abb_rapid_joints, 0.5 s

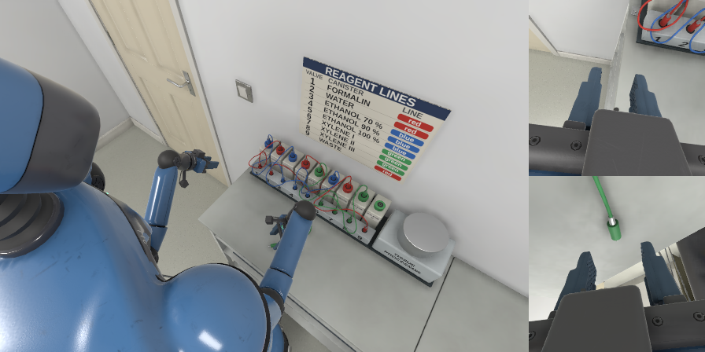R joints -15 9 84 23 -108 59, 402 -43 60, -35 30 -89, -64 -77 0, 51. L joints 26 -12 128 18 -77 -24, 466 331 205, 67 0 -74, 0 -100 0, 34. Torso joints 786. Base. Camera 106 -301 1065, 41 39 -82, 62 -78 -6
T_ROB_R: MoveAbsJ [-14.8,9.2,83.9,23.4,-108.0,59.2], vmax, fine, tool0;
T_ROB_R: g_MoveTo 51.3;
T_ROB_L: MoveAbsJ [26.0,-12.1,127.6,17.7,-77.0,-23.9], vmax, fine, tool0;
T_ROB_L: g_MoveTo 33.5;
Set_torso [786.2];
Set_base [0.0,0.0,0.0];

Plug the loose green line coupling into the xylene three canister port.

T_ROB_R: MoveAbsJ [-14.9,9.4,82.7,23.9,-107.5,59.2], vmax, fine, tool0;
T_ROB_R: g_MoveTo 34.3;
